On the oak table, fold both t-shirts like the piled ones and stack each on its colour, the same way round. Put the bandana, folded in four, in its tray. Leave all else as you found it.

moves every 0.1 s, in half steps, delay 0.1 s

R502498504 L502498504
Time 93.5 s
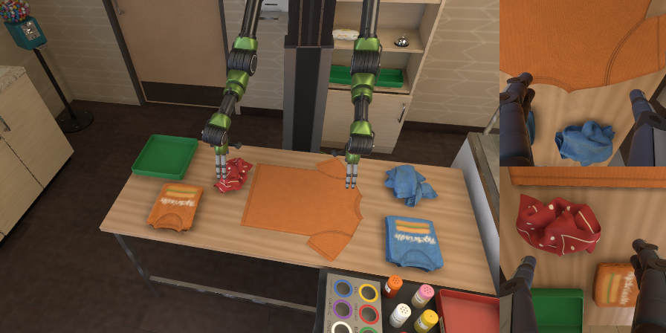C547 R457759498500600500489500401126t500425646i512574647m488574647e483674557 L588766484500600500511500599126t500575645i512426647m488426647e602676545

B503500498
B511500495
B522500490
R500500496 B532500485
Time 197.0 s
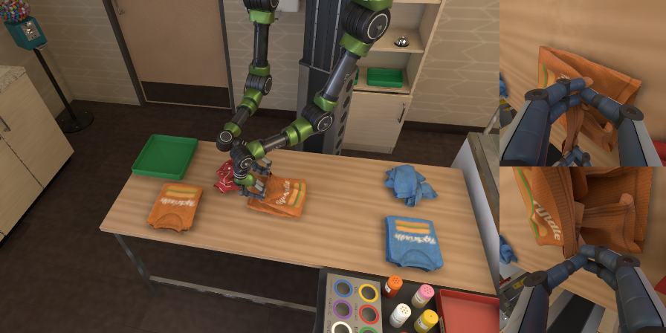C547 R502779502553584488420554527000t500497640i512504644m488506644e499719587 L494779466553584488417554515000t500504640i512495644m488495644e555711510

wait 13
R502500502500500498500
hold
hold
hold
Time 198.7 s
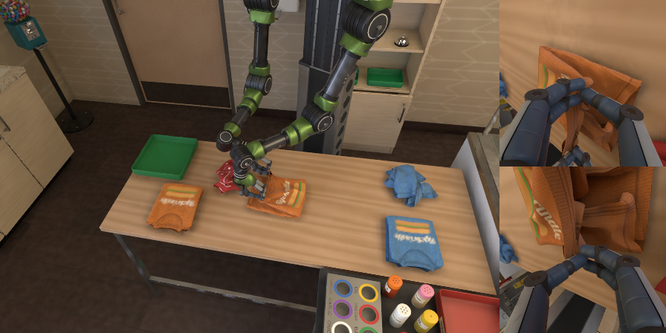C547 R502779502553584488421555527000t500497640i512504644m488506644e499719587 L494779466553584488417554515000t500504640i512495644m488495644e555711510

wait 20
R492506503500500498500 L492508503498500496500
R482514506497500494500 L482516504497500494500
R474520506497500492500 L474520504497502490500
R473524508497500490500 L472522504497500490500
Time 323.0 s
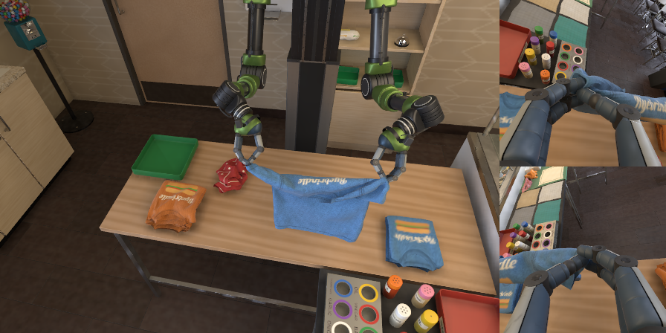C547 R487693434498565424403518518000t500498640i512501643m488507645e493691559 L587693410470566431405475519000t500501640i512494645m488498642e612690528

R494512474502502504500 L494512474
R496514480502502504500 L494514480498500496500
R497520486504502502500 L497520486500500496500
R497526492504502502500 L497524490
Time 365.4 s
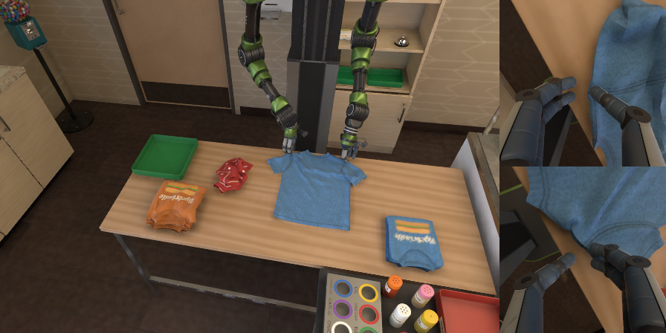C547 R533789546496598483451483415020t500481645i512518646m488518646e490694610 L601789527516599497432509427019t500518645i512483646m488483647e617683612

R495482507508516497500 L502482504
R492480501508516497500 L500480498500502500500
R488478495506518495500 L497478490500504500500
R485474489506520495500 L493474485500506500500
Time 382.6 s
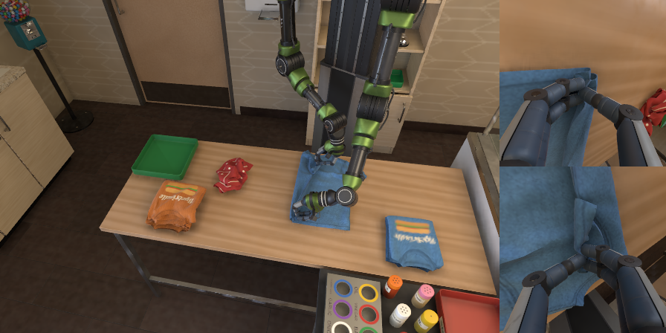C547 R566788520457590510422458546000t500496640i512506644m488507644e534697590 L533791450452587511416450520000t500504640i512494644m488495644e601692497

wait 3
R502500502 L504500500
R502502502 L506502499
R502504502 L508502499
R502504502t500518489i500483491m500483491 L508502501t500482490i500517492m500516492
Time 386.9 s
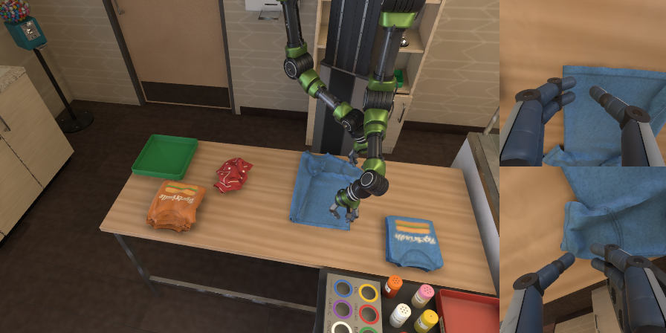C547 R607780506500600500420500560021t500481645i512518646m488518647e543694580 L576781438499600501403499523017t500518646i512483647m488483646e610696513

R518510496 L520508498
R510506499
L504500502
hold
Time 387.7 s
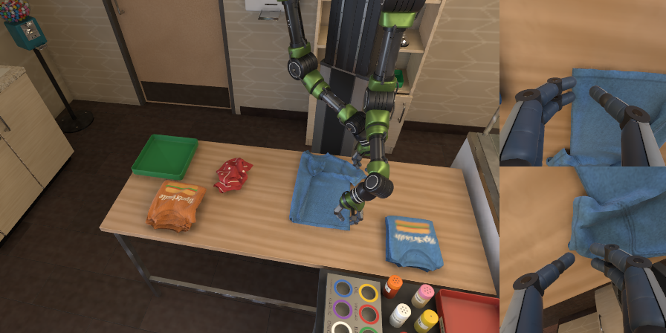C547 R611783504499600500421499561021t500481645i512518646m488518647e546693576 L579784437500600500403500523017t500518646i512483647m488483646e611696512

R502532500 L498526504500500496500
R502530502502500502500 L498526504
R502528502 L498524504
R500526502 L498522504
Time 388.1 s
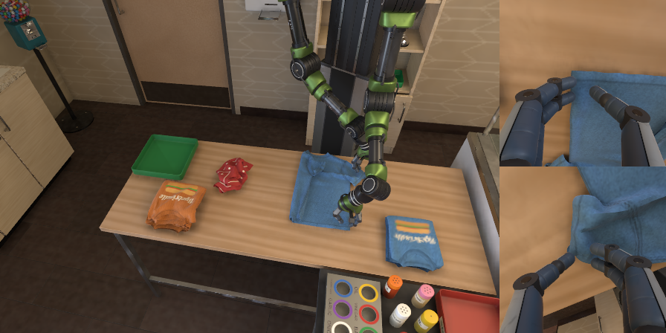C547 R611788504498600502421498561021t500481645i512518646m488518647e549692574 L579788437502600500403502523017t500518646i512483647m488483646e610696511

R500522502 L498518504
R500520502 L498516504
R500518502 L500516502
R500516502 L500514502
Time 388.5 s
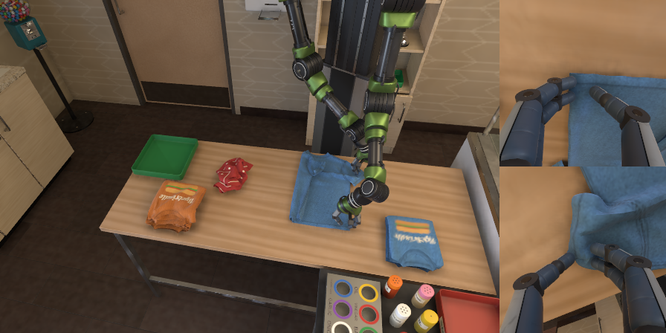C547 R611791504498600502421497561021t500481645i512518646m488518647e551691571 L579792437502600500403502523017t500518646i512483647m488483646e610696509

R500512502 L500512502
hold
L500504502498500498500t500501500
Rt500499501
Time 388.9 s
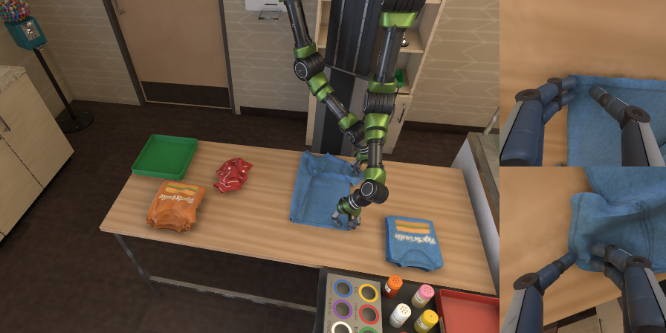C547 R611793504498600502421498561020t500482645i512518646m488518647e552690570 L579793437502600500403502523017t500517645i512483647m488483646e610695508

hold
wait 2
R495504507t500503499i500497499m500497499 L498504502t500498499i500503499m500502499
R493504509t500512496i500490497m500490497 L494504505t500488496i500510497m500509497
R489504511t500522490i500483493m500482493 L490502505t500478490i500518493m500517493
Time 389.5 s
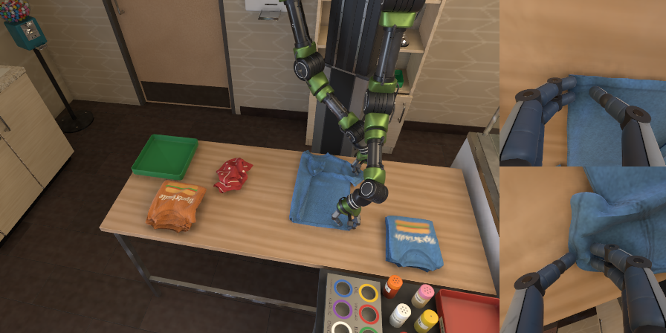C547 R611793504498600501421498561016t500483645i512517646m488517646e552690570 L579793437502600499403502523015t500516644i512484646m488484646e610695508

R489502511t500527485i500478490m500477490 L488500505t500474485i500522490m500522490
R491498511t500520488i500482492m500482492 L488498505t500480488i500518491m500518492
R491498511m500483492 L488498505
R491498511 L490498505
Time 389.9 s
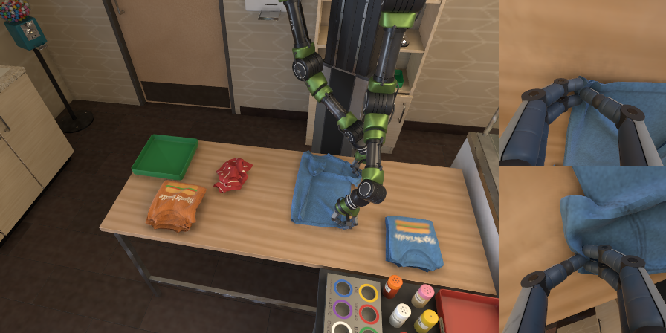C547 R610793505498600502421497561000t500495640i512508643m488508643e550691571 L577794438503600499403503523000t500505640i512493643m488494642e609695508

R491500509i500484493m500483492 L490498505
R493500507t500519489 L492498505i500517492
Lm500515493
Ri500483492
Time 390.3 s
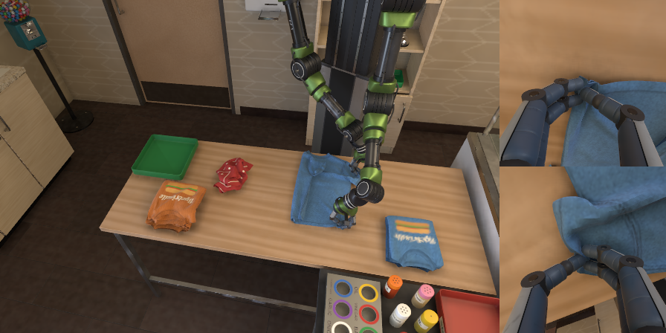C547 R608793506498600502421497561000t500495640i512507643m488507644e549692573 L576794438503600499403503522000t500505640i512493643m488495643e609695508

Rm500482492 Lt500481489i500518492
Rm500482491
Rt500520488
Li500518491m500516492
Lt500480488
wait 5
R498500504
hold
hold
hold
hold
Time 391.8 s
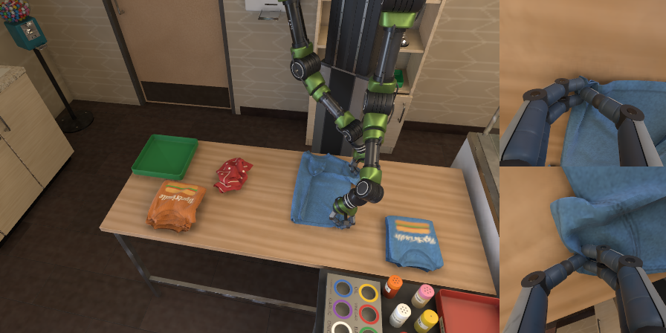C547 R608793506498600502421497561000t500495641i512507644m488507644e549692573 L576794438503600499403503523000t500505641i512493644m488495643e609695508

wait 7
R498490502 L500494502500500502500
R496482502498500498500 L500488502500500504500
R496474502 L498484502
R494470503498498496500 L496482502500500504500
R494468503497498494500 L496482504
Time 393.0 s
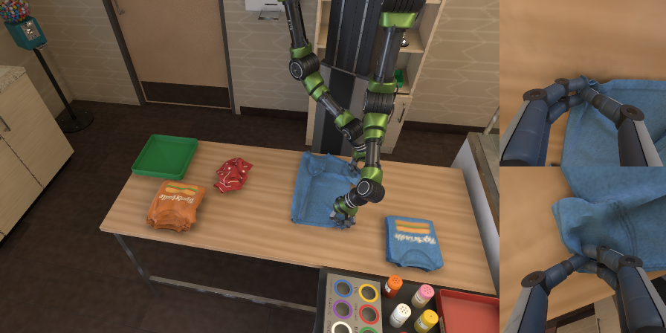C547 R608792507499600501421498561000t500495641i512507644m488507644e547693575 L576792438501600500403501523000t500505641i512493644m488495643e609696509

R490468505497496494500 L496482504
R488464505497496494500 L494480503500500500500
R482462506497494494500 L492480505500500498500
R476460506497492494500 L488480505500500496500
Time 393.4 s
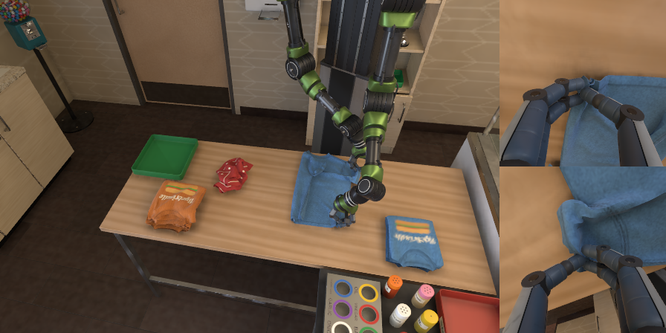C547 R606786507502600500420502560000t500495641i512507644m488507644e542695580 L575789438500600500403500523000t500505641i512493644m488495643e610696510

R471460509497488494500 L486482505499500492500
R467460509497486494500 L484482505497500490500
R463464511497484494500 L482484506497500490500
R461468511497484492500 L483486508497500490500
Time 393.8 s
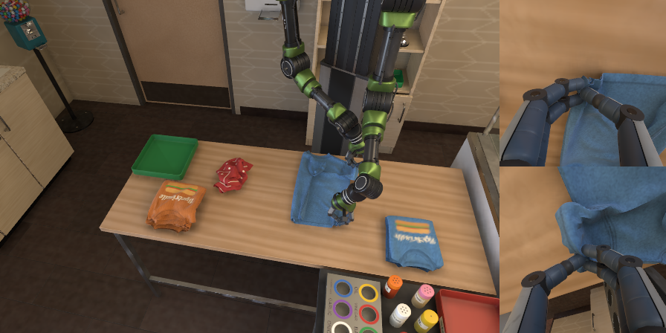C547 R602780508505600499416505555000t500495640i512507644m488507644e537696586 L573787439504600499403504522000t500505641i512493644m488495643e609696512

R461472511497484492500 L482488506497500490500
R457476512497484492500 L482490506497500488500
R455478512495482490500 L482492506497500488500
R453482514495480490500 L480492506497500488500
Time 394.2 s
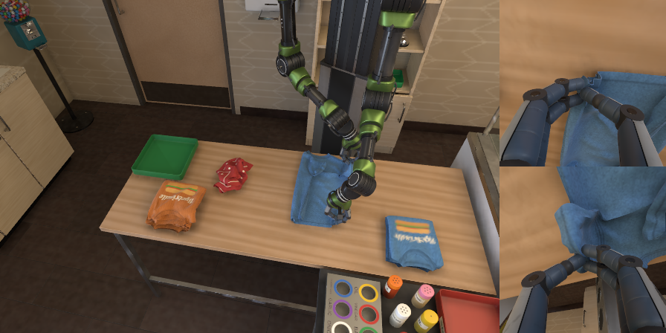C547 R596776509509600498413509548000t500495640i512507644m488507644e534697590 L570785439509600498403509522000t500505641i512493644m488495643e609696512

R451484514495480488500 L481492508497500488500
R451488514495480488500i500483491 L481494508497500486500
R451492514495480488500 L483496508497500486500
R451496512493480489500 L482498506497500486500
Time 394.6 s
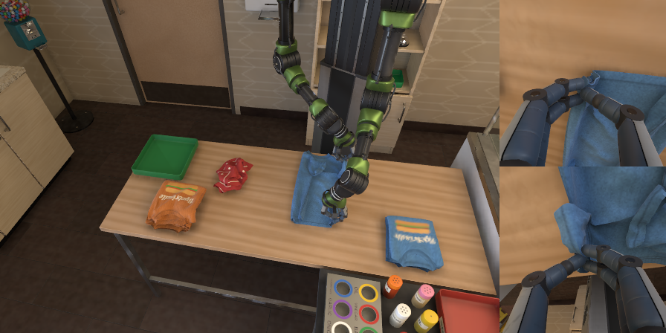C547 R589773511515599497409515538000t500495640i512507644m488507644e530697595 L568784440516599496404516522000t500505641i512493644m488495643e608696512

R451500514493480489500 L482500506497500488500
R451504512493480489500 L482502506497500486500
R451508512493480489500 L480502506497500486500
R451512512491480489500 L480504506497500486500
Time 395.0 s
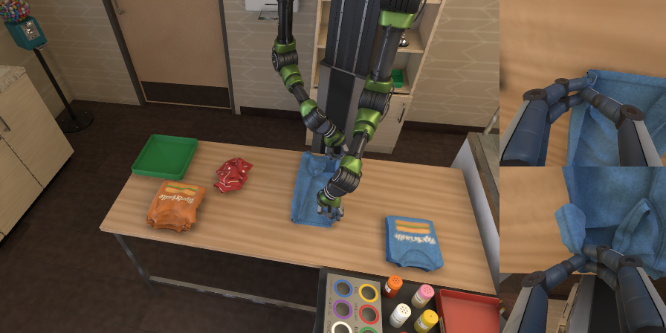C547 R580773513523597495406523526000t500495640i512507644m488507644e529697600 L565785441524597495406525522000t500505640i512493644m488495643e606696511

R453514512491480489500 L480504506497500486500
R455516512491480491500 L482506506497500486500
R459516512491480491500 L484506505497500486500
R461518511491482491500 L484508505497500486500
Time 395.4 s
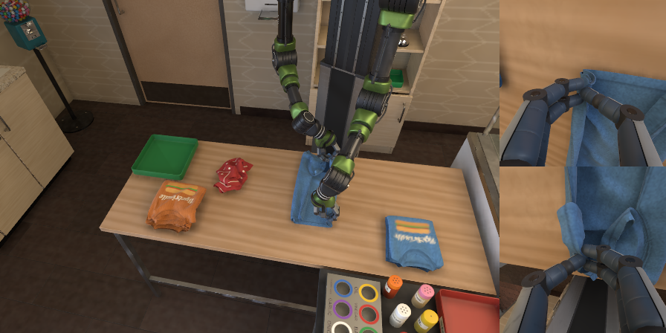C547 R573775514529595493406530514000t500495640i512507644m488507644e529697601 L562785441532595493408533521000t500505640i512493644m488495643e603695509

R465520511493484491500 L486510505497500486500
R467524509493484491500 L484510505497500488500
R471526509493486491500 L486510505497500488500
R473528508493486491500 L486510505497500488500
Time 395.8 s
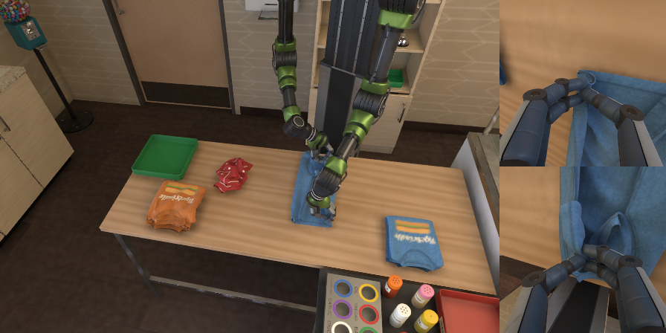C547 R568778516534594492406535505000t500495640i512507644m488507644e529697600 L560787442538592492410539521000t500505640i512493644m488495643e601695507

R475530508493488493500 L488510505497500488500
R479528508493488495500 L490510505497500488500
R480526506493490495500 L490510505497500490500
R482524506493490495500 L492512505497500490500
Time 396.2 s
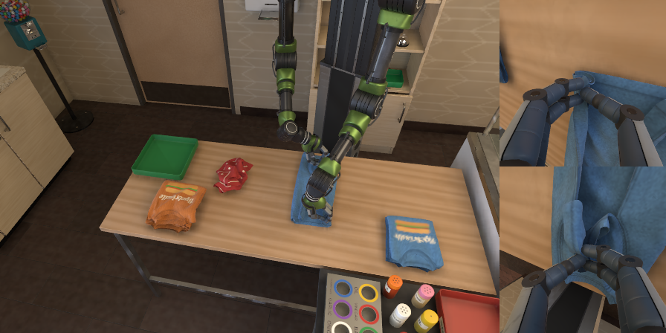C547 R564783517539592491408539497000t500495640i512507644m488507644e530697597 L558789442544589490413545520000t500505640i512493644m488495643e598694505

R486522505495492494500 L494512503497500492500
R490516505 L496508502
hold
hold
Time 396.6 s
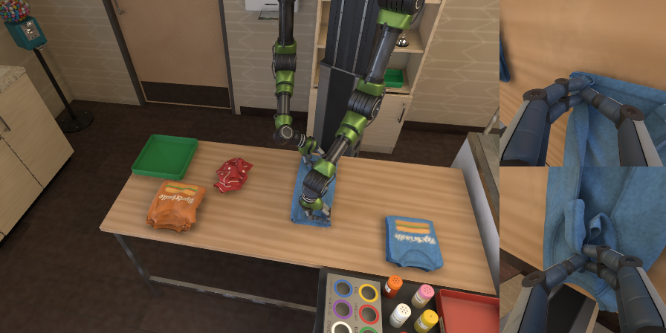C547 R561786517542590491410542492000t500496640i512507644m488507644e529697593 L557791442548587489415549519000t500505640i512493644m488495643e595693503

hold
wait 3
R500500500498500500500
hold
hold
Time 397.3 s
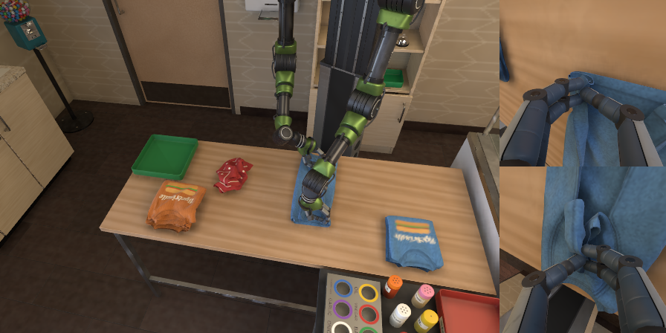C547 R561787517542590490410542491000t500496640i512507644m488507644e529697593 L557791443548587489415549519000t500505640i512493644m488495643e595693503

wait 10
R500500502 L500500502
R498502502 L498502502
R496502502 L496502502
R496502502t500519489i500483492 Lt500481489m500515492
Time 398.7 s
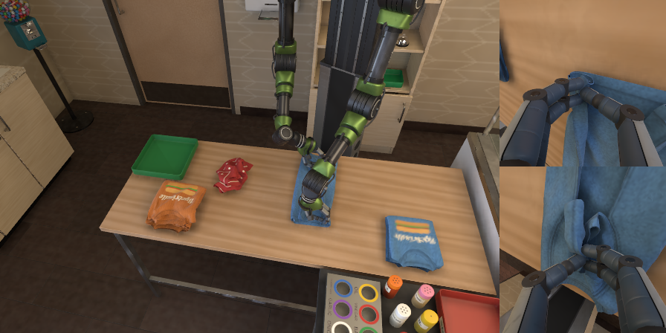C547 R561787517542590490410542491000t500496640i512507644m488507644e529697593 L557791443548587489415549519000t500505640i512493644m488495643e595693503

R496502502t500518490i500484492m500483492 L494500503t500482490i500517492m500514493
R496500504500500502500t500517491i500485493m500484492 L496498502500500502500
R496498504503500506500t500511495i500490496m500489495 L496498502501500506500t500488494i500512495m500509496
R496496504503500508500t500497501i500501500m500501499 L496496502503500510500t500502501i500499500m500497501
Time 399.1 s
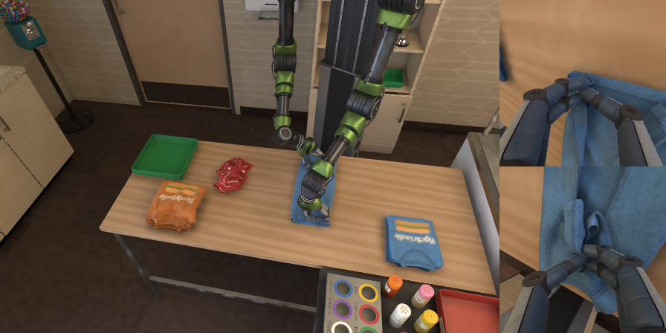C547 R560788517542590490409541491000t500496641i512507644m488507645e529697593 L556791443548587489415549520000t500505641i512493644m488495643e594692503

R498496502503500510500t500487504i500509502m500509502 L496496502503500514500t500512504i500491502m500489503
R498496502501500512500t500487505i500509502m500509502 L494494503503500516500t500513505i500490502m500488503
R496498502503500514500t500486504i500511502m500511502 L494496505504500518500t500513504i500490502m500489503
R496496502503500516500t500493501i500506501m500506501 L494496505504500520500t500506501m500494501
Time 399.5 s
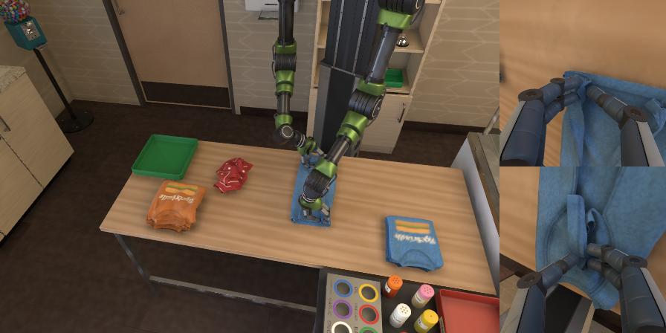C547 R559787518536593492407536492016t500483646i512516646m488516646e529697595 L555791443540591491411541520016t500517646i512484647m488484647e596693504

R492498503504500518500t500497500 L492498503504500524500i500498500m500498500
R490498503504500522500 L488498503506500528500
R484498505506502526500 L486500505507500534500
R483498508506502528500 L482500506509500537500
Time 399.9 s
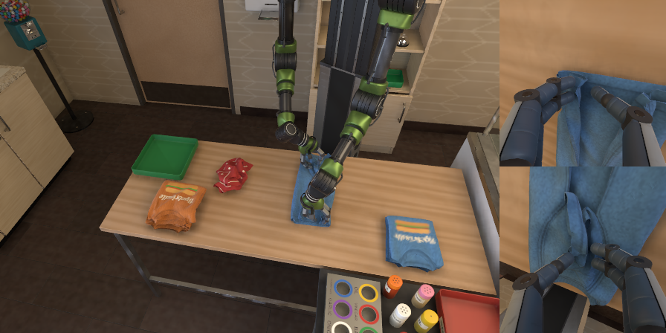C547 R558787518527596494404527493022t500479646i512519647m488519647e529697596 L553791443530595494407530521021t500520645i512482647m488482647e599694505

R479498508506504528500 L480498506507500537500
R479498508506506528500 L480498506507500536500
R479494508506510524500 L481496508505500530500
R479490508506514520500 L480492506504498524500
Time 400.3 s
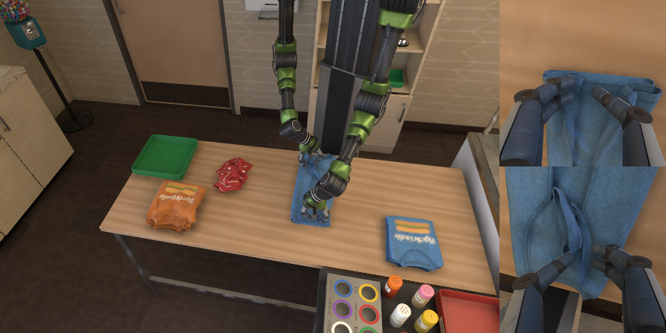C547 R554787519513599497401513496022t500479646i512519647m488519647e530697598 L550791444510599498403510522021t500520645i512482647m488482647e602695507

R479486508505518514500 L481488508504498518500
R477480510505524512500 L483482508503496512500
R473474508503530510500 L485474511503496508500
R469468509503536508500 L487466515500494504500i500499500
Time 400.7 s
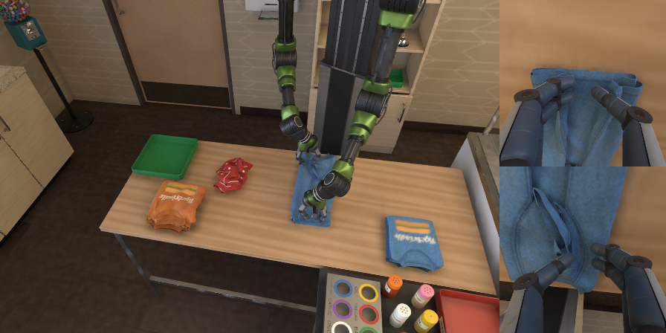C547 R550784520504600499400504509022t500479646i512519647m488519647e529697602 L546789445500600500402500521021t500520645i512482647m488482647e603695508

R465462509503542506500 L490456525500492502500
R463456507501546506500 L493450531500490500500
R461454508500550504500 L493446535500488500500
R459456508500552504500 L493448539500488500500m500499500
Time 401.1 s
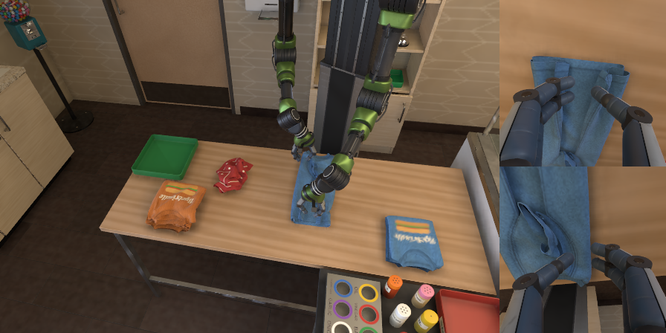C547 R544779521501600500404501529022t500479646i512519647m488519647e530696607 L545783449500600500401500517021t500520645i512481647m488482647e605696512

R459460508500552502500 L494454541500488500500
R458466506500550502500 L494460543500488500500
R458468504500548502500 L494462543500488500500
R458470504500548502500 L494464547500490500500
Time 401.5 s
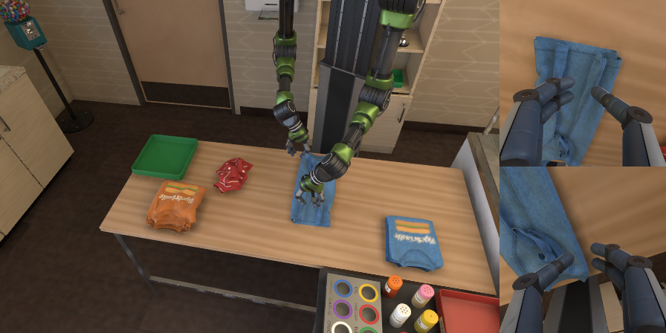C547 R538773522500600500416500554022t500479646i512519647m488519647e531695614 L543776455500600500401500510022t500520645i512481647m488481647e610697519

R458472502500548500500 L494466551500490500500
R460472500498548500500 L495468555500490500500t500501500
R458474500500548500500 L495468557500488500500
R458474498500548502500 L495468559500488500500
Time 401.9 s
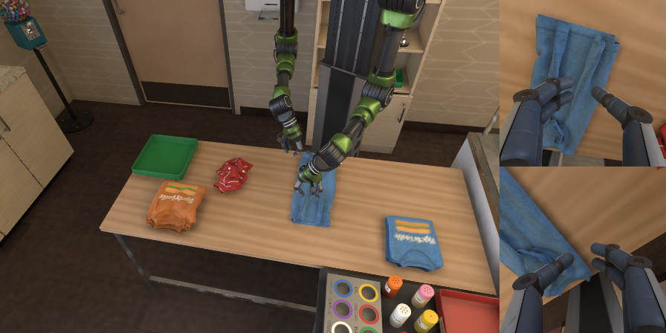C547 R531768522501600500433500574022t500479646i512519647m488519647e533694618 L542770462500600500400500505022t500520645i512481647m488481647e614697526

R457476496500548502500 L497470562500488500500
R457476496500548502500 L498472566500490500500
R457478494498548502500 L498474568500490502500
R457480494498546502500i500501500m500501500 L498476572500490502500i500499500m500499500
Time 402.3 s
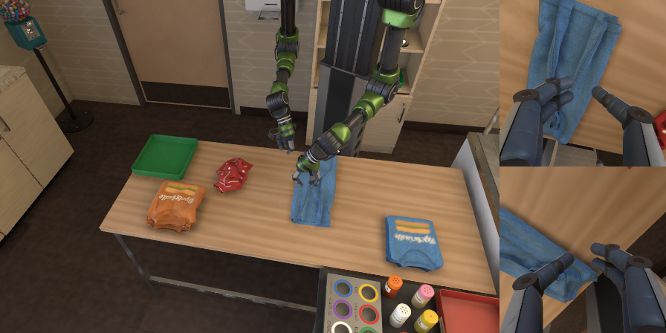C547 R524765521500600501455500589022t500479646i512519647m488519647e535694620 L542766472500600500400500498023t500521645i512481647m488481647e620696531

R457482492500546500500 L499478576500488500500
R457484492500546500500 L497480579500488500500
R457486490500548500500 L497482581502488500500
R457490490500546502500 L499486578502490500500
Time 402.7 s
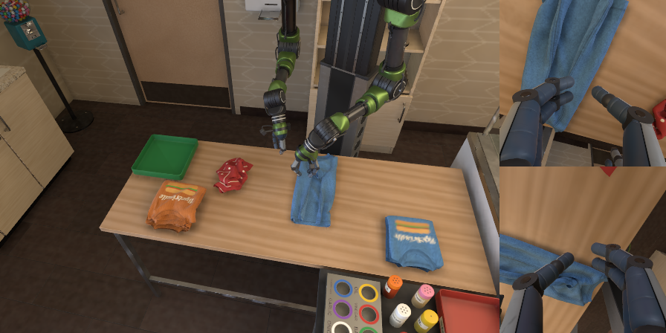C547 R516762520501600500482500598023t500479646i512520647m488520647e536694619 L541762485500600500400500491024t500521645i512480647m488480647e629695535

R469492493500534502500 L501490560
L501494534500496502500
R494498499
hold
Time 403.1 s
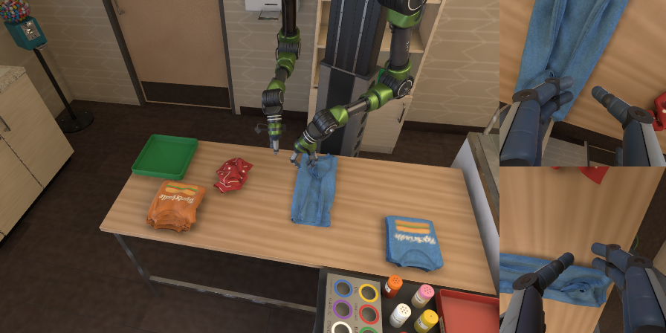C547 R512761519500600500497500600023t500479646i512520647m488520647e536694618 L541761493500600500401500488024t500521645i512480647m488480647e634694536

L500500502
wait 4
R502498502
hold
hold
R502500502 B498499503
B493496514
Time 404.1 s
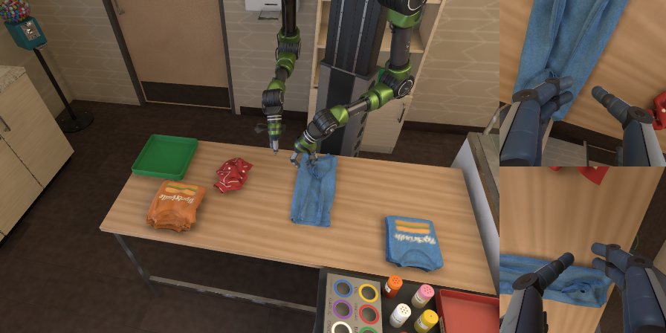C547 R512761519500600500497500600023t500479646i512520647m488520647e536694618 L541761493500600500401500488024t500521645i512480647m488480647e634694536

R502500502 B486492528
B480489543
B474485555
B470482564
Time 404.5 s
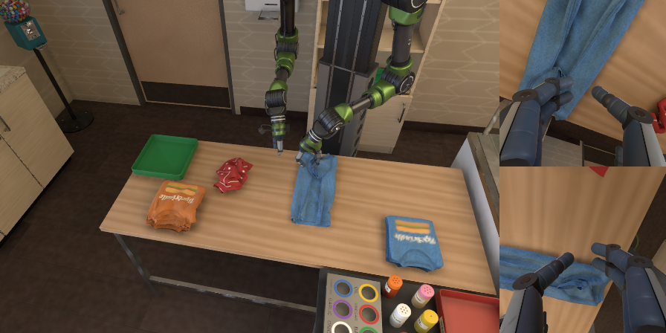C547 R520761519500600501487499599023t500479646i512520647m488520647e533694622 L551761496500600500402500478024t500521645i512480647m488480647e641694551

B467480570
B466480573
B466480572
B469482567
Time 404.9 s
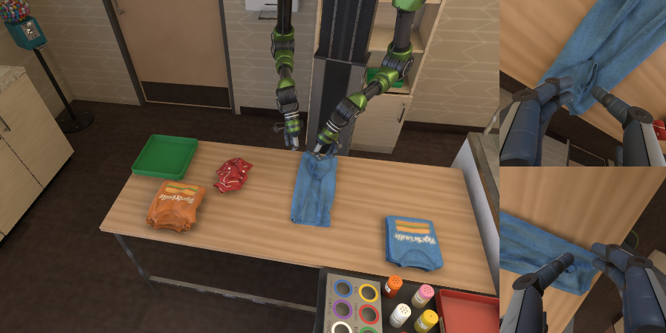C547 R535761524500600500467500594023t500479646i512520647m488520647e526694626 L571761508499600500409499459024t500521645i512480647m488480647e646694580

B473484560
B477487549
B483490536
B490495521
